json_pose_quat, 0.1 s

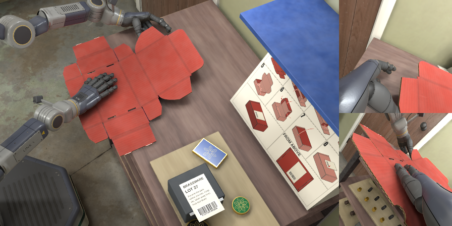R 443 34 710, 37 13 -92, 79 48 38, 32, tips 57 103 74, 27 145 94, 5 155 99, -18 146 97, -40 124 84. L 731 152 790, 28 -85 -44, -95 -31 0, 96, tips 14 11 123, 24 -105 124, 6 -107 126, -10 -40 66, -21 -39 59. Base. Camera 321 -788 1878, 24 48 -84, 90 -44 0
{"right": {"position": [0.443, 0.034, 0.710], "rotation": [0.132, 0.488, 0.850, 0.150], "gripper": 0.032, "thumb": [0.057, 0.103, 0.074], "index": [0.027, 0.145, 0.094], "middle": [0.005, 0.155, 0.099], "ring": [-0.018, 0.146, 0.097], "little": [-0.040, 0.124, 0.084]}, "left": {"position": [0.731, 0.152, 0.790], "rotation": [0.310, 0.688, -0.497, 0.428], "gripper": 0.096, "thumb": [0.014, 0.011, 0.123], "index": [0.024, -0.105, 0.124], "middle": [0.006, -0.107, 0.126], "ring": [-0.010, -0.040, 0.066], "little": [-0.021, -0.039, 0.059]}, "base": [0.000, 0.000, 0.000]}

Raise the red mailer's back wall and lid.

{"right": {"position": [0.439, 0.033, 0.702], "rotation": [0.108, 0.491, 0.855, 0.124], "gripper": 0.030, "thumb": [0.056, 0.103, 0.075], "index": [0.028, 0.143, 0.097], "middle": [0.005, 0.152, 0.103], "ring": [-0.018, 0.144, 0.098], "little": [-0.040, 0.125, 0.084]}, "left": {"position": [0.714, 0.150, 0.815], "rotation": [0.345, 0.653, -0.499, 0.453], "thumb": [0.015, 0.012, 0.123], "ring": [-0.010, -0.041, 0.066], "little": [-0.021, -0.039, 0.060]}}
